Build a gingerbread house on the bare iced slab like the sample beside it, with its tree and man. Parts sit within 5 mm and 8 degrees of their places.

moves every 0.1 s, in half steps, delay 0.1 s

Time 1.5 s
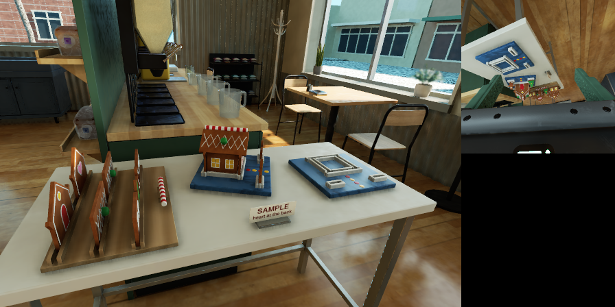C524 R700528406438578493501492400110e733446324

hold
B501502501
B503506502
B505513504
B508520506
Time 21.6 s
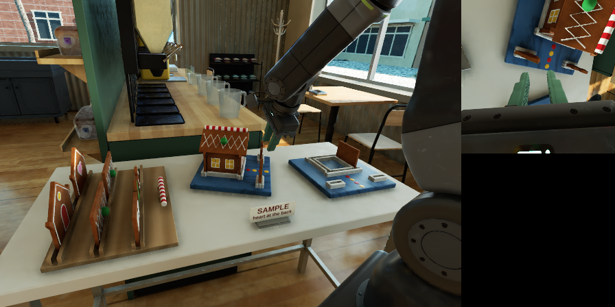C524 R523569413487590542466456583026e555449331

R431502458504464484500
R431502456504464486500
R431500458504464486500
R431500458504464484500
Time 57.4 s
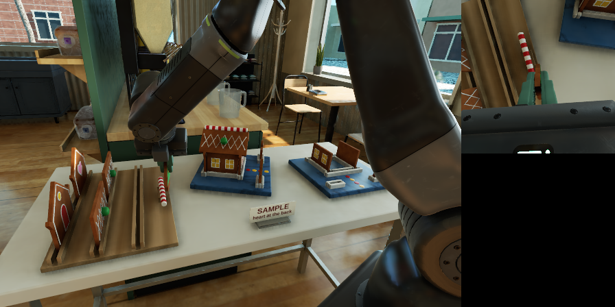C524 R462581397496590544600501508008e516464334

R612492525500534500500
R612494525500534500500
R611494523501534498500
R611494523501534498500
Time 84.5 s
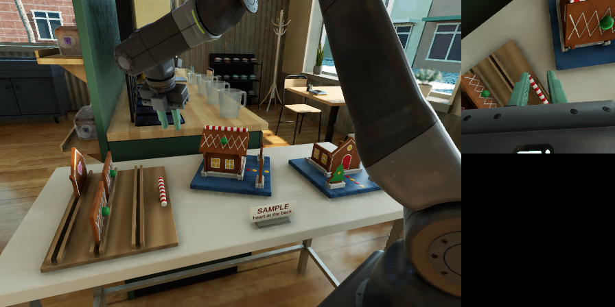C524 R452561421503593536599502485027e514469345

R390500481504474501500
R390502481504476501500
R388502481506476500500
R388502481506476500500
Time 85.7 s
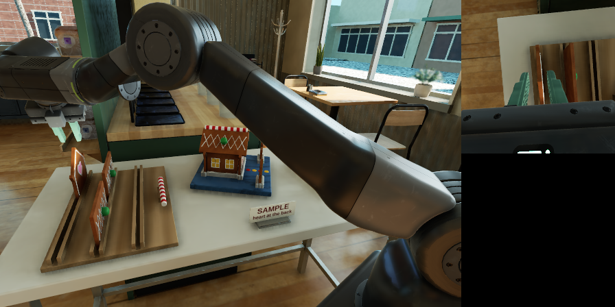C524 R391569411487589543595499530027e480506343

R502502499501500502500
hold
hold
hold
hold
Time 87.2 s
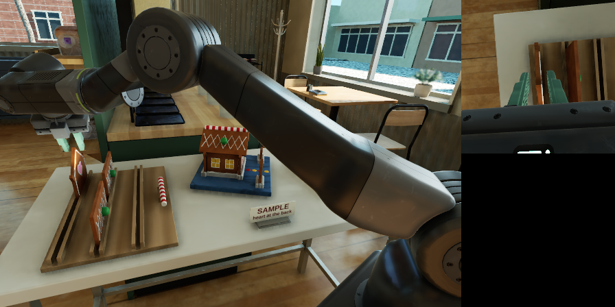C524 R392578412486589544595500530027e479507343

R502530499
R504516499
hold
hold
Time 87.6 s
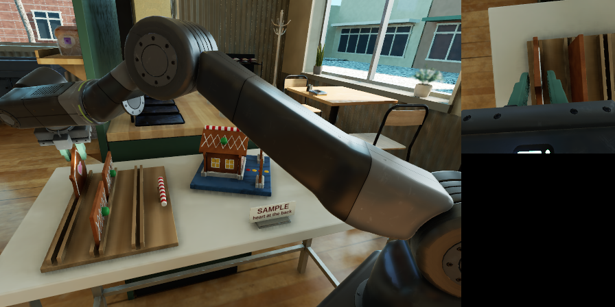C524 R392582412486589544595500530027e479509343

R502496499501500502480
hold
hold
hold
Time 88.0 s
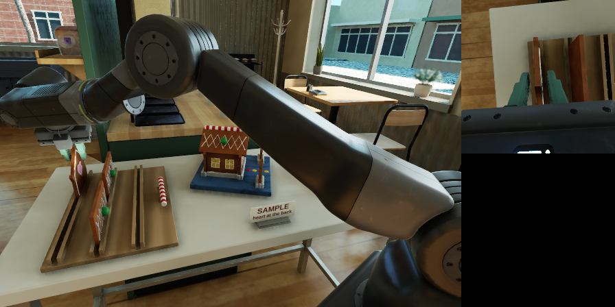C524 R392582412486589544595500530027e479508343

hold
hold
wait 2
R504480501
R504456501
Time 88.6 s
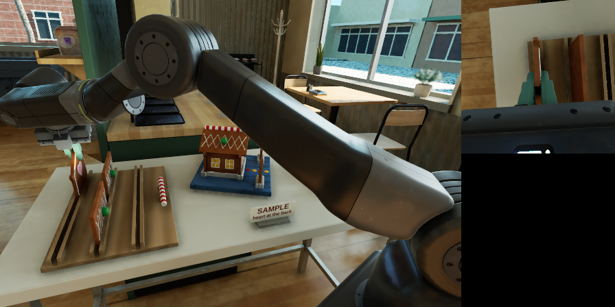C524 R392581412486589544595500530008e479508343

R504424501
R508404500500498500500
R525396505500494500500
R546402513500490500500
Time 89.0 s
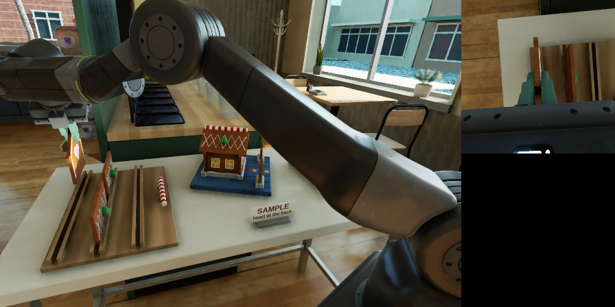C524 R394563412485589544595500532008e483500343

R568414524500486500500
R583430525500482500500
R594446528500480500500
R599458531500478500500
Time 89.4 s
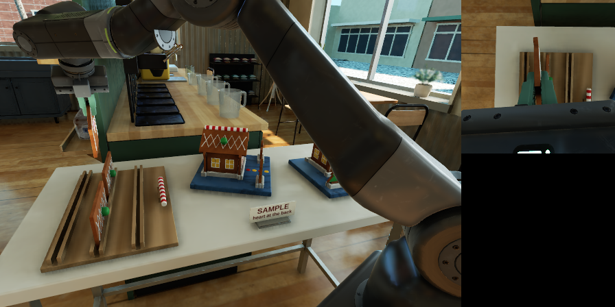C524 R410548418480589542590500544008e498481343

R601468532500478500500
R603474532500476500500
R606478533500476500500
R606482533500476500500
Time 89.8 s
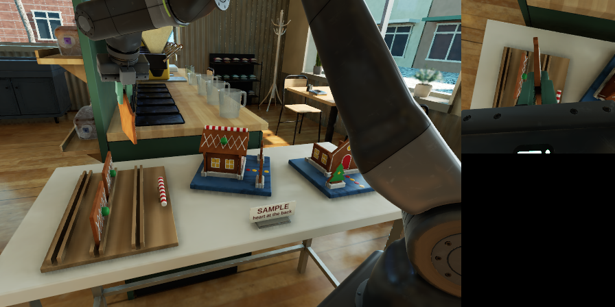C524 R429543424473588538582500557008e511471344

R606486533499476498500
R606490533499476498500
R608492533500478500500
R607492531500478500500
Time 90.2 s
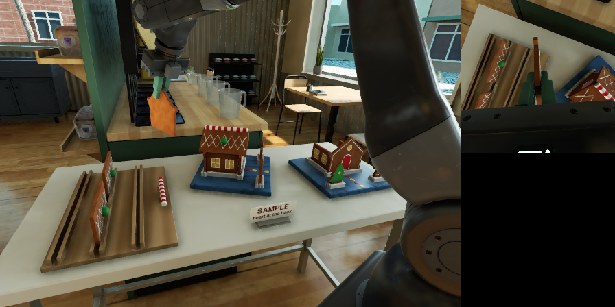C524 R451541431467589532571500571008e527462345

R607492531500476500500
R605494531500476500500
R606494533499476498500
R606494533499476498500
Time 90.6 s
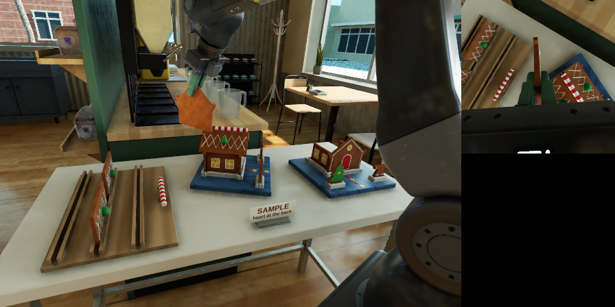C524 R476540439461589525556501583008e542457347

R605492531500476500500
R605492531502476499500
R605492531502476499500
R605494531500476500500
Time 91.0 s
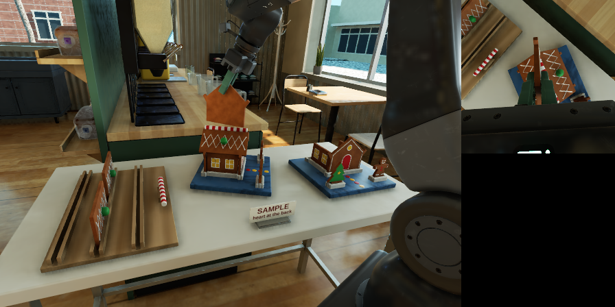C524 R496539445458588520542500591008e549456350

R607494531499476498500
R607494531499474498500
R605494531500476500500
R605494531500476500500
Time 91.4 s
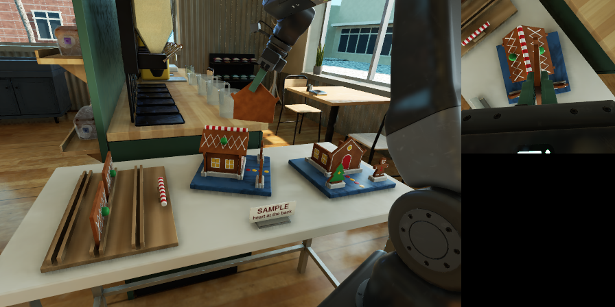C524 R521538453455589510523501597008e558458358

R605494529500476500500
R607496529502476499500
R607498529502476499500
R605502529500476500500
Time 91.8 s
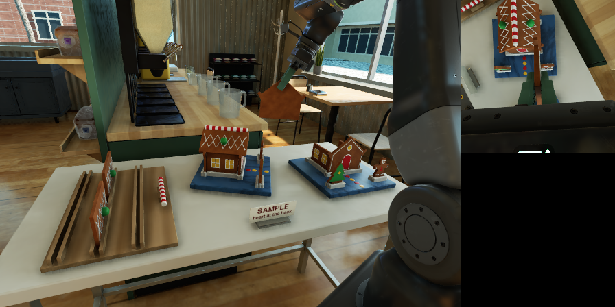C524 R541537459453588503507500600008e564461365

R605508531499476498500
R605512529499476498500
R604518527500478500500
R600526529500478500500
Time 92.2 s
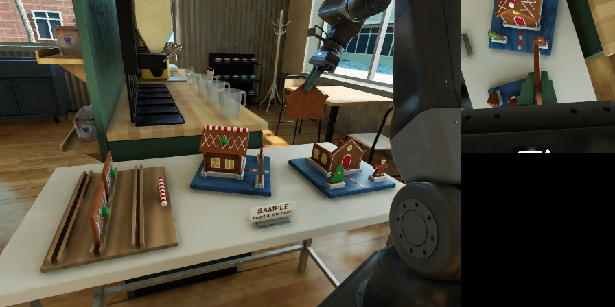C524 R567540466454589493487501599008e575470380

R596540528500478500500
R587556524500480500500
R568574517502484499500
R547588511502490499500
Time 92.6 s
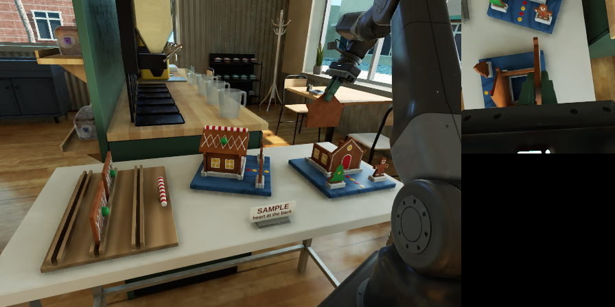C524 R585552472455588487473501596008e583483392

R524596503
R508594500500498500500
R499572496
R499548496
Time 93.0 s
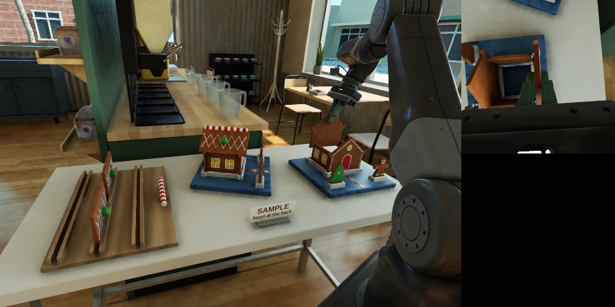C524 R588570473455588486470501596008e586488396

R499522496
hold
hold
hold
hold
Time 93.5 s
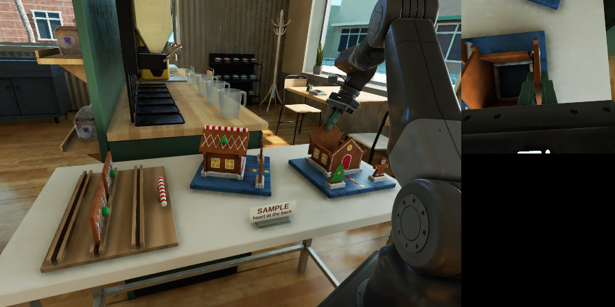C524 R588574473456588486471501596008e586490398

hold
R497496497
hold
hold
R499498496
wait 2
R500498494
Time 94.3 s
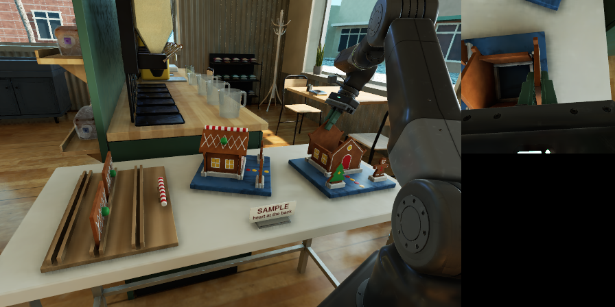C524 R588574472456588486471501596008e585490397

R501500489
R500502487501500498500
R500502487
R500502487
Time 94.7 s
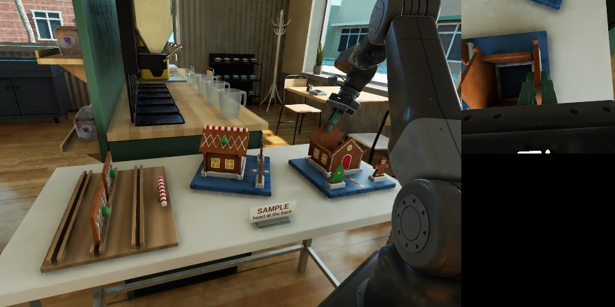C524 R588575471456589486470500596008e585488396

R501502489502500499500
R502504491
R500506494
R499508496
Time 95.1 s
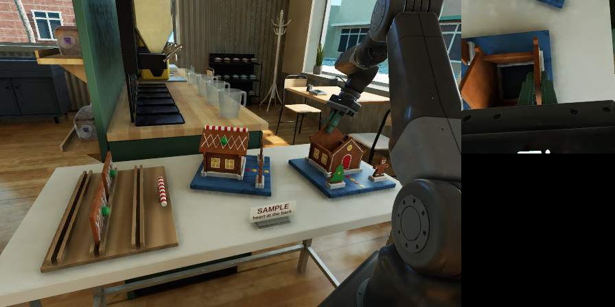C524 R588576469457589487471500596008e585487395

R499510496
R499510498
R499508498
R499508498
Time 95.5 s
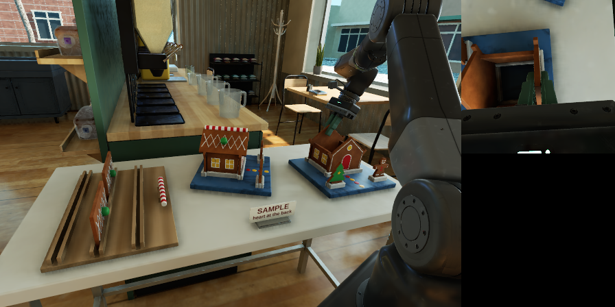C524 R588579469457589487470500596008e585488396

R499508496
hold
R501500498
hold
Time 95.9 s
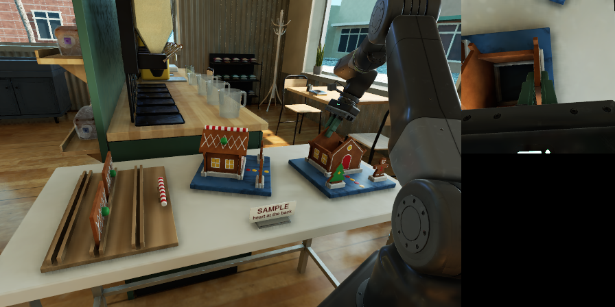C524 R588580469456589487470500596008e585489396

hold
R499500496499500498530
hold
hold
hold
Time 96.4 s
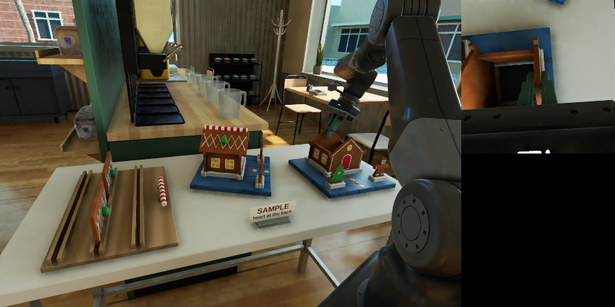C524 R588580469456589486471500596008e585489397

R499498498
hold
hold
hold
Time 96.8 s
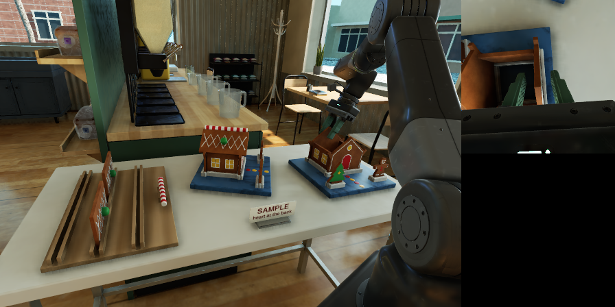C524 R588580469457589486470500596038e585489397

R499480496
R499458496
R497440497
R493434496
R469438488502500501500
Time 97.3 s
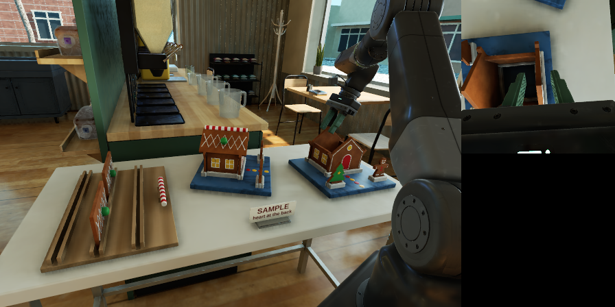C524 R588572469457589486470500596038e584485393

R444450479
R418464470502500501500
R402474466502500501500
R397482464504500501500
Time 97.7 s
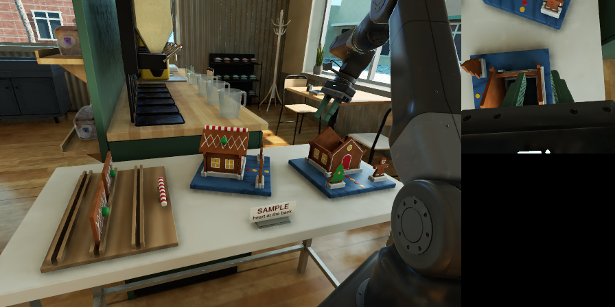C524 R574562465456589488471498596038e577476386

R395488464
R395494464504500501500
R395498464
R397498464504500501500
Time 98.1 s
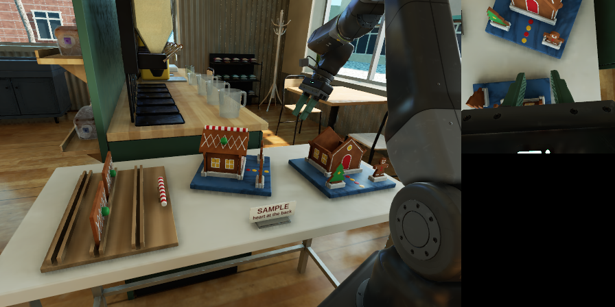C524 R552560458456589490471496595038e567469378

R395500464
R395502464502500501500
R395504464502498501500
R395504462504498501500
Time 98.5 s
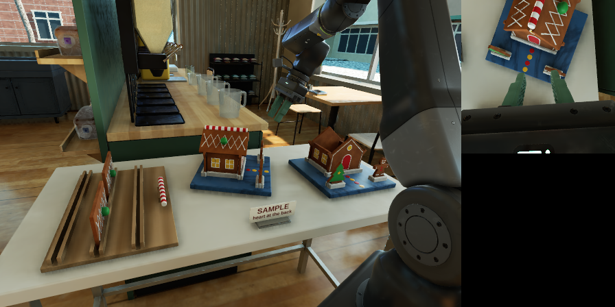C524 R530561451456589492470494595038e557465372

R395502462504500501500
R397502464
R398504466502500501500
R395504464505500503500
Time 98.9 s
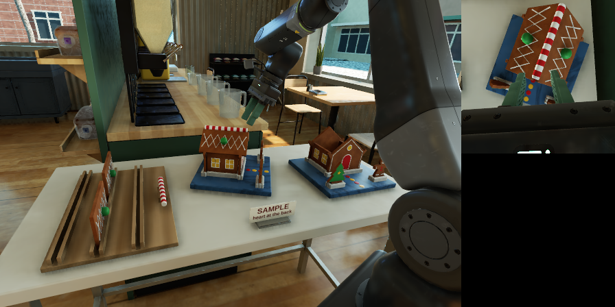C524 R507562444456589494470492595038e548464366

R395504464
R397504464504500501500
R398504466504500501500
R397504464
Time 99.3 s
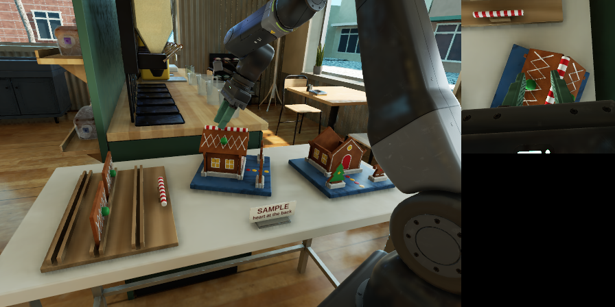C524 R485564437455589497470488595038e539464362

R395506464502500501500
R396508466504500501500
R398508466505500503500
R400512465
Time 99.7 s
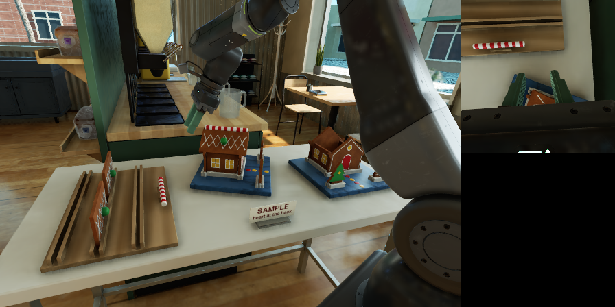C524 R462565430455589499470486594038e529467359

R400514465502500501500
R398518466504500501500
R400524465
R404534466503500503500
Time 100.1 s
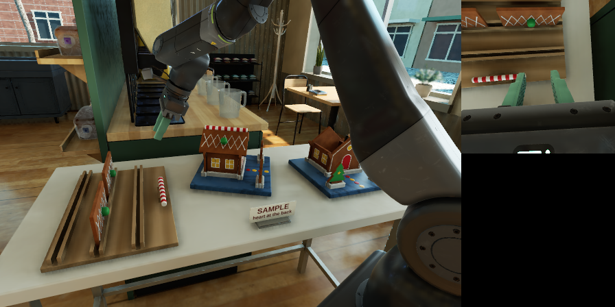C524 R440569423455589501470483594038e517473357

R410542471503500503500
R424554475502500501500
R442564480502500501500
R469556488
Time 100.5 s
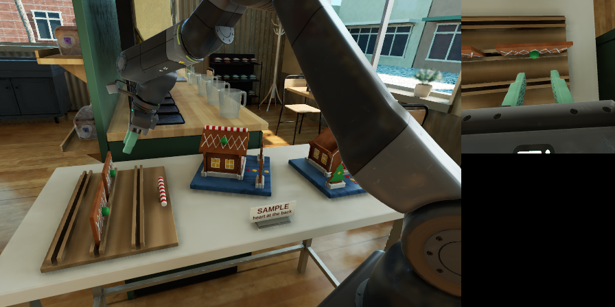C524 R422580417454589503470482594038e505482357

R491540497
R502520499
hold
hold
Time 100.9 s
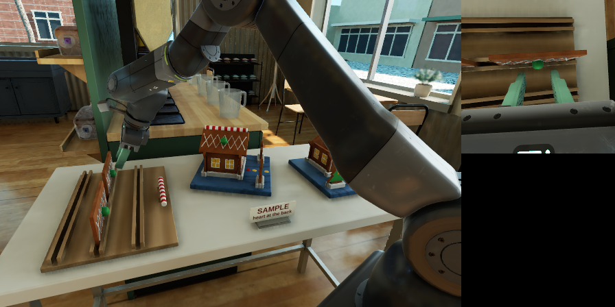C524 R419587416453588503470481594038e502485358

hold
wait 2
R505498503
hold
hold
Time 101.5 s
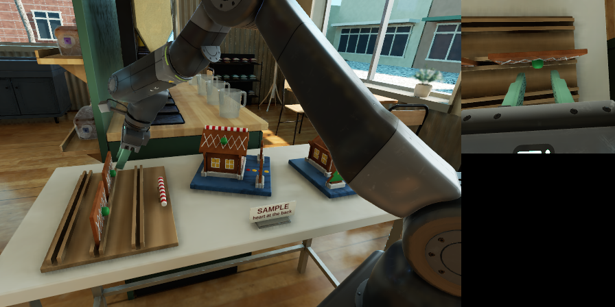C524 R420587416453588503470481594038e503485358

hold
R496510499
R489524497
R483536499
R481538499
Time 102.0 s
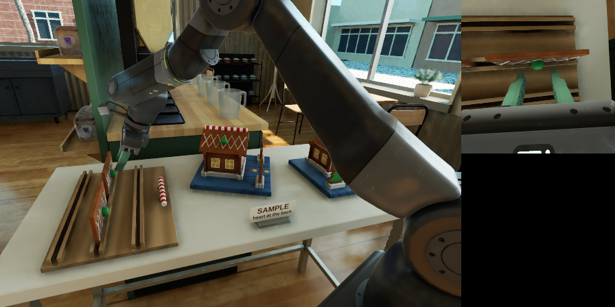C524 R418590416453588503470481594038e501487359

R482534501
R487526500
R494512500
hold
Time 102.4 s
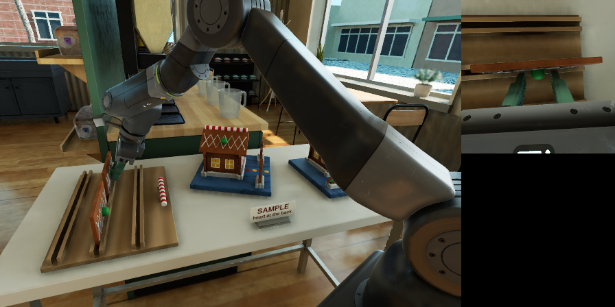C524 R414598416453588503470481594038e497493360

hold
hold
R502498499500500500478
hold
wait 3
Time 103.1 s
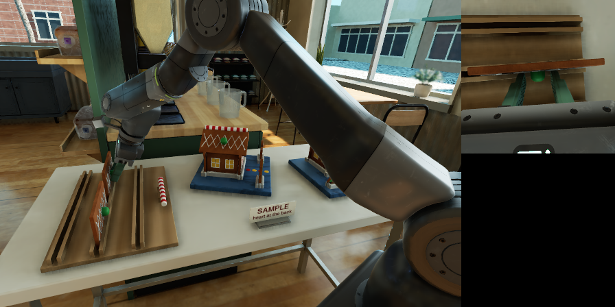C524 R414598416453588503471481594038e497494360

hold
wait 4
R502478499
R504454499
R504420499
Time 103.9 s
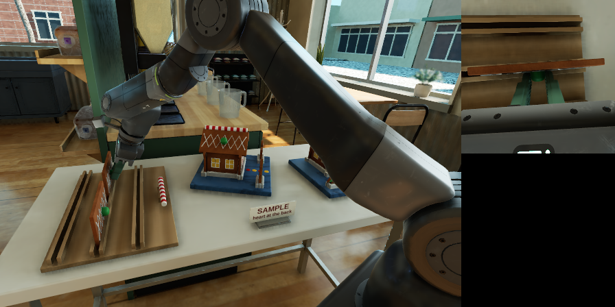C524 R414597416454588503470481594020e497493360

R508400500500502500500
R523390506501510498500
R539396511501518496500
R557410516500528494500
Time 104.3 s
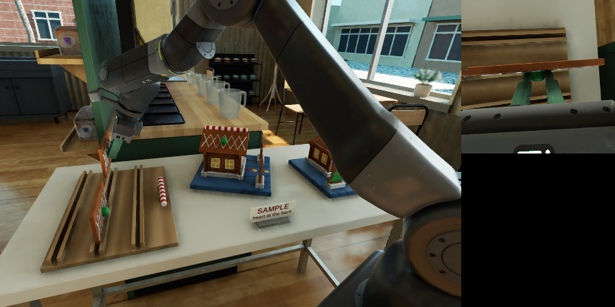C524 R417575417455589506475481595020e505480355

R570428519501536489500
R577448521501538489500
R577462521501538489500
R579472520498538488500
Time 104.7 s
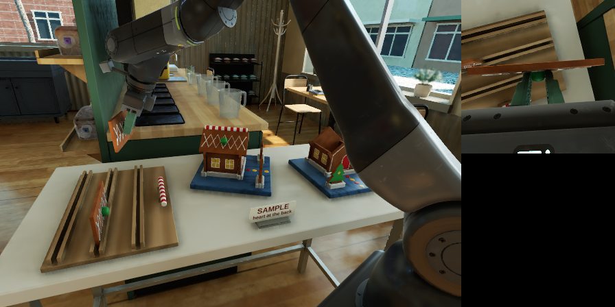C524 R431561421464592517498481598020e514471350

R579476518498538488500
R579482518498538488500
R576484517497538490500
R578488516497538490500
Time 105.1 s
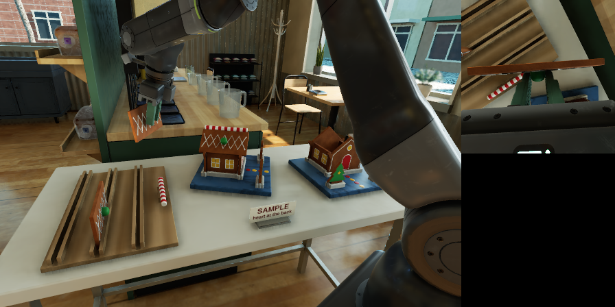C524 R446557425476594523521482596020e519467349

R578490516497538488500
R578492516495538489500
R578492516493538492500
R577492515493538492500
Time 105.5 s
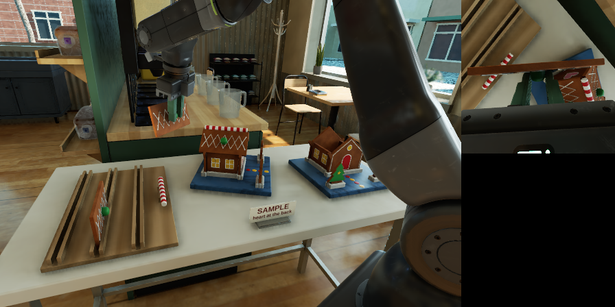C524 R464555429491596525549482585020e525464349

R577492515493538492500
R577490513493538492500
R577490513491538492500
R577492513491538492500
